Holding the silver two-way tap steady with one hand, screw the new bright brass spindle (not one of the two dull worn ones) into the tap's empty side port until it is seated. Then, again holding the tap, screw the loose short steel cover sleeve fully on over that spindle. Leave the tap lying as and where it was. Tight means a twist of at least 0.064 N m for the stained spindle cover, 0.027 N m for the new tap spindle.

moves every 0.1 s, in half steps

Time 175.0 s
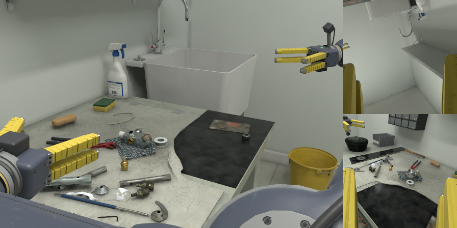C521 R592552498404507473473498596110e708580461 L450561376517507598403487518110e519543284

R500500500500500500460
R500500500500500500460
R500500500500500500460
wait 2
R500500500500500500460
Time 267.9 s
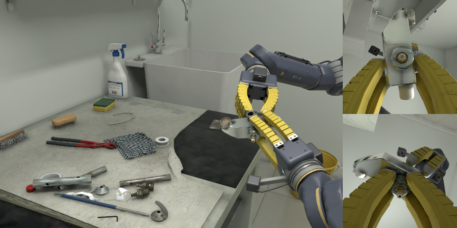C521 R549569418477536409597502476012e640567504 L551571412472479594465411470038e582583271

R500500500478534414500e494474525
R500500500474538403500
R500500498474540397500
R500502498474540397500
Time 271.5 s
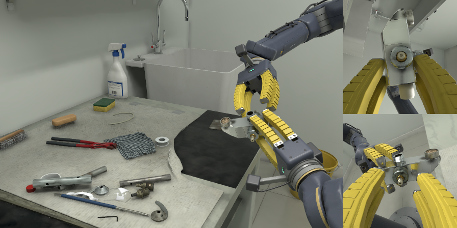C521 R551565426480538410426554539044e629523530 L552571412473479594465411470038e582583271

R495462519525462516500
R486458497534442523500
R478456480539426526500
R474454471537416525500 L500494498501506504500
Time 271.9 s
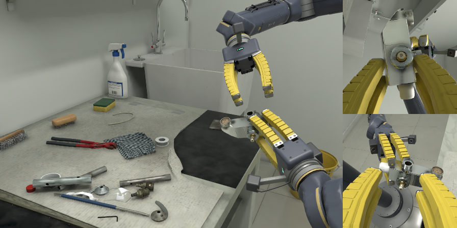C521 R547556425511559420406532511052e611510528 L552571412473479594465411470038e582583271

R477454470533412525500 L501490494504512509500
R476456473526412519500 L502486492504520515500
R477460476519418513500 L505480489505528522500e361426487
R482470481513438507500 L504478484508532525500e363416496
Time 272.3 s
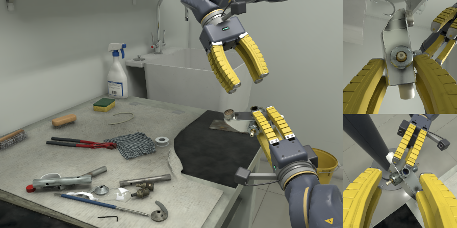C521 R543547420544574448412523458052e582495511 L553568410491473596471409472038e560572268

R491480487507460504500 L506476483510536525500e371414506
R497490495504480501500 L506476483510536527500e385416515
L506476483512536528500e402424522
L504478484512534526500
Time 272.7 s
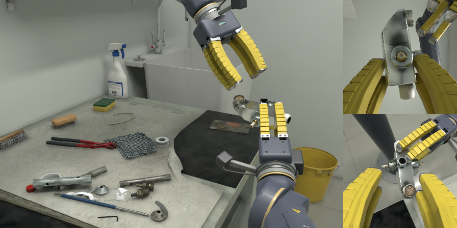C521 R542545419549575456418523447052e575490504 L554563406522467592481406471038e535555270

L505480487511530523500
L504484491510522517500
R500500498 L501488494508516510500
hold
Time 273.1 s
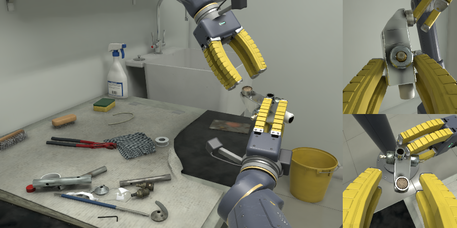C521 R542545419549575456418523447052e575490504 L555561404539465585486406468038e526547275

L500496500501502502500
R500500500
L500498500
R500502500
R503512497
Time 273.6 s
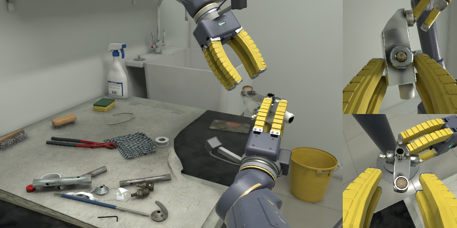C521 R542545419549575456418523448052e575490504 L555561404539465585487406468038e525546275

R507524496502500499500
R514538491
R517546488503500497500
R520544486
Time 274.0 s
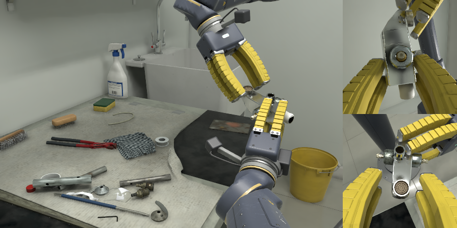C521 R544553417550575458419525448052e574495503 L555561404539465585487406468038e525546275

R518536484
R515526487
R511516490
hold
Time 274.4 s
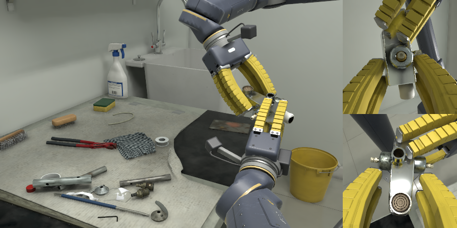C521 R548559414551575458419526448052e574499502 L555561404539465585487406468038e525546275

hold
R500500500502500500460
R500500500502500500460
R500500500500500500460
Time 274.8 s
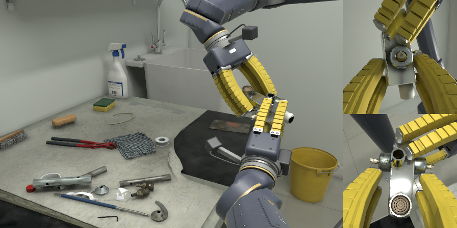C521 R548559414551576458419526448052e574499502 L555561404539465585487406468038e525546275

hold
hold
R500500500500500500460
R500500500500500500465
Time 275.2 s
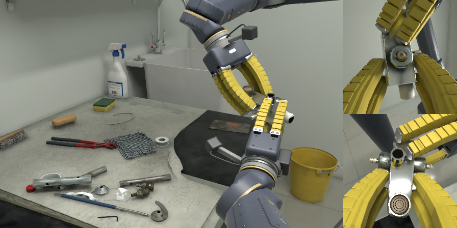C521 R548559414551575458419526448030e574499502 L555561404539465585487406468038e525546275

hold
hold
hold
hold
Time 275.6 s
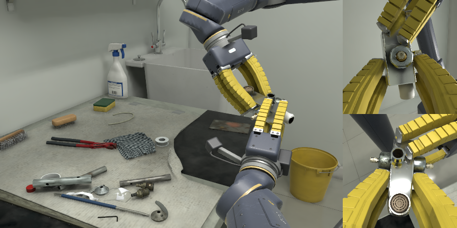C521 R548559414551575458418526448027e574499502 L555561404539465585487406468038e525546275

hold
hold
L500496502502500500527
hold
hold
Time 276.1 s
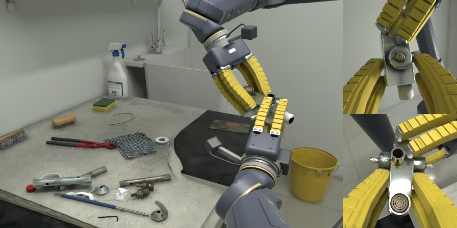C521 R548559414551575458418526448027e574499502 L555560404539465585487406468048e525546275

hold
hold
hold
L498504493
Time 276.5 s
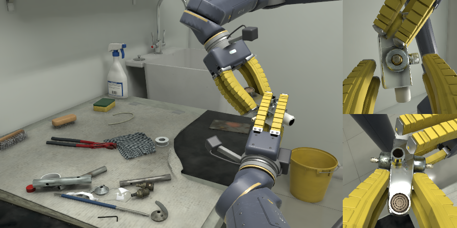C521 R548560414551576459418526448027e574499502 L555560404539465585487407467065e525547275

L494508484
L486516466
L476524447
R495500505497496503500 L473528432
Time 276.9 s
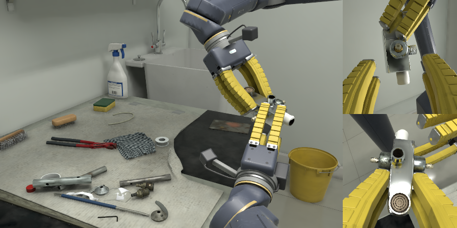C521 R548559414550576458419526448027e574499502 L551564395539465585487406467065e527544270

R489504512495488511500 L478528423
R478510523492474523500 L486528422
R466518537490458535500 L498528423
R458524547490446543500 L503524435
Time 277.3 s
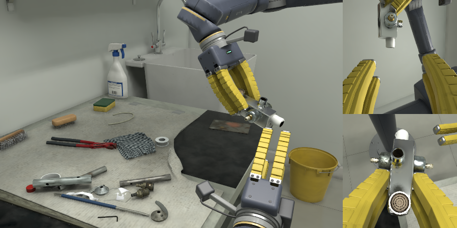C521 R543562419545582464427510432027e575501503 L548570380539465585487406467065e531540260

R452526552491440547500e513538505 L503516453
R450526552491436545500 L502508476
R452528554494432544500 L500502492
R452526554498430541500
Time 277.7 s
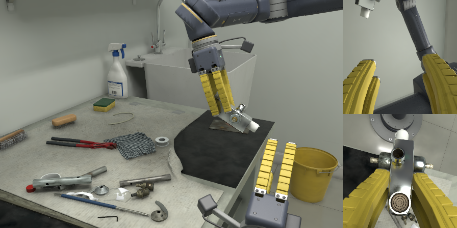C521 R531569432527594478475484404027e578510504 L549572373539465585487406467065e533538256

R450526554503430538500 L500500500
R450526554506428536500e513546497
R450526554508426535500e515552496
R452526554511426531500e515548496
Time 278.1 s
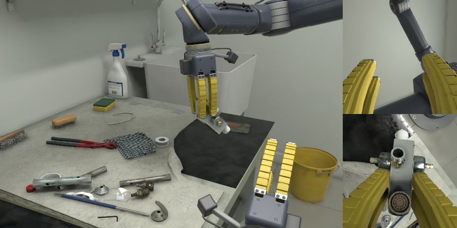C521 R520575443509599492533490406027e581520503 L549572373539465585487406467065e533538256

R450526554516426529500e514546493
R450526554519426525500e513546491
R450526554521426522500e515544489
R452524552526426519500e515542489
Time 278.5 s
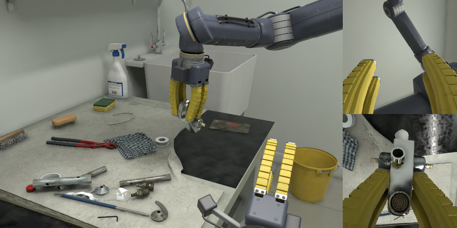C521 R511581454494600504574508433027e584530501 L549572373539465585487406467065e533538256

R452524552531426518500
R450524554533428516500
R450524554536428513500
R452524554539430509500
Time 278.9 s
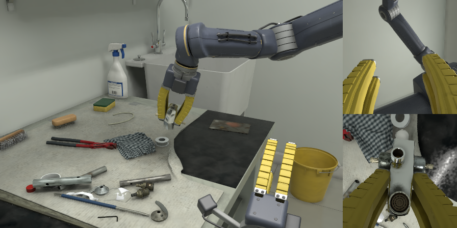C521 R499588467474594521596528492027e587537499 L549572373539465585487406467065e533538256

R452522554543432508500
R452522554546432505500
R450522554549434502500
R450522554551436500500
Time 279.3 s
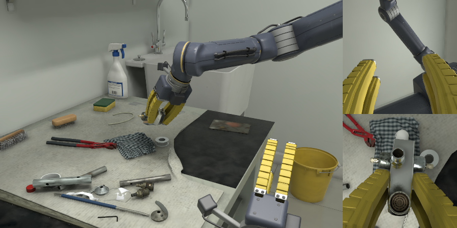C521 R489593477460585533587525542027e588538500 L549572373539465585487406467065e533538256

R452522552554438499500
R455524551554444497500
R456526545553450494500
R467536533542462496500
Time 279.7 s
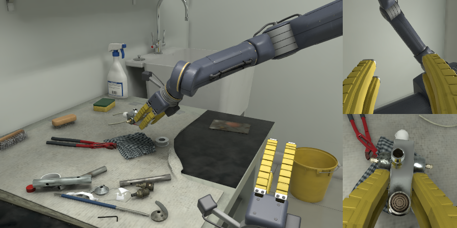C521 R479599488446572544561497579027e586536499 L549572373539465585487406467065e533538256

R480548522527476498500
R491558510513488499500
R496560501
R500552498
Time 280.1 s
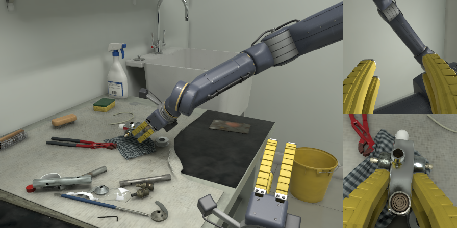C521 R476613491442567546552486584027e584540494 L549572373539465585487406467065e533538256

R500538498501500502500
R500524498
R500512498
R500502500
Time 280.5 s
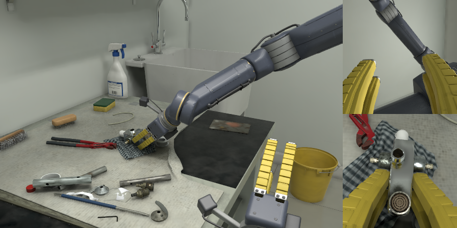C521 R476618491442567547552486584027e584543491 L549572373539465585487406467065e533538256

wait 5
L500502500
hold
hold
hold
R500500500500500500519
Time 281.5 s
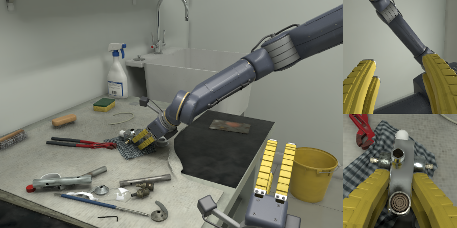C521 R476618491442567547552486584027e584543491 L549572373539465585487406467065e533539256

hold
hold
hold
hold
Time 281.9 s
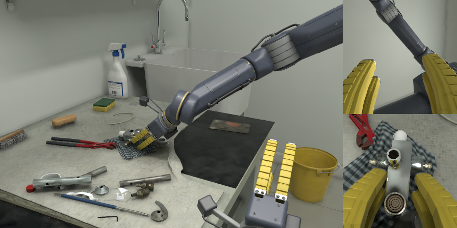C521 R476618491442567547552486584044e584543491 L549572373539465585487406467065e533539256

hold
R500500498500500500515
R501496496
R501488494
